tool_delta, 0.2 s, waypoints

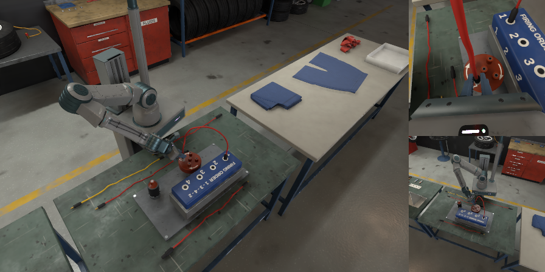R -80 967 806, 56 76 33, 52 -1 -85, 15. Base. Camera 1117, 3 71 70, 100 -4 0

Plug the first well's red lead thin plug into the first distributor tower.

R500501500501499500509 B500500500
